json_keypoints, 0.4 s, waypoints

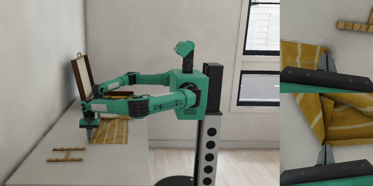R 679 -110 36, -1 1 -100, -9 100 1, 2. L 678 272 34, 0 0 -100, 100 0 0, 3. Base. Camera 405 1667 686, -2 -97 -25, -100 1 2
{"right": {"points": [679.3, -110.9, 156.3, 679.6, -120.9, 36.2, 677.6, -99.0, 36.4]}, "left": {"points": [677.4, 271.8, 154.0, 689.4, 271.6, 34.1, 666.4, 271.5, 34.0]}, "base": [0.0, 0.0, 0.000]}

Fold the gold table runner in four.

{"right": {"points": [680.0, -109.8, 154.5, 680.8, -120.6, 34.4, 678.5, -96.9, 34.6]}, "left": {"points": [677.4, 273.8, 152.4, 688.8, 272.9, 32.6, 668.8, 272.6, 32.3]}, "base": [0.0, -0.2, 0.000]}
